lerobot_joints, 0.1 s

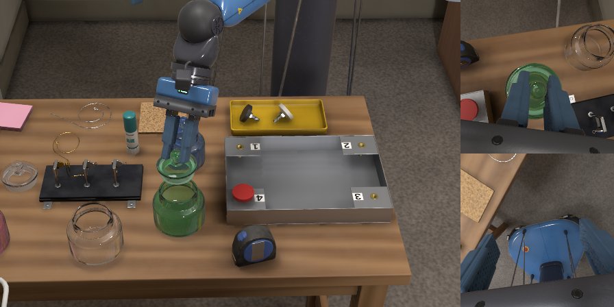R joints -16 -2 116 1 -105 -158, 431 -112 208, 15 5 -99, -9 -99 -7, 94. L joints 3 23 67 -12 -58 -159, 696 287 161, 54 20 -82, 36 -93 0, 21. Torso joints 830. Base. Camera 1349 933 1000, -57 -46 -68, -64 77 1
{"right_j1.pos": -16.1, "right_j2.pos": -1.7, "right_j3.pos": 116.2, "right_j4.pos": 0.7, "right_j5.pos": -105.3, "right_j6.pos": -158.4, "right_grip.pos": 100, "left_j1.pos": 3.0, "left_j2.pos": 23.5, "left_j3.pos": 67.4, "left_j4.pos": -11.9, "left_j5.pos": -57.8, "left_j6.pos": -158.7, "left_grip.pos": 22, "t1.pos": 830.3, "forward.pos": 0.0, "left.pos": 0.0, "turn_left.pos": 0.0}

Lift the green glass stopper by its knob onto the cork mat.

{"right_j1.pos": -16.1, "right_j2.pos": -1.7, "right_j3.pos": 116.2, "right_j4.pos": 0.7, "right_j5.pos": -105.3, "right_j6.pos": -158.4, "right_grip.pos": 100, "left_j1.pos": 1.5, "left_j2.pos": 21.3, "left_j3.pos": 75.8, "left_j4.pos": -12.2, "left_j5.pos": -64.2, "left_j6.pos": -158.5, "left_grip.pos": 0, "t1.pos": 830.3, "forward.pos": 0.0, "left.pos": 0.0, "turn_left.pos": 0.0}
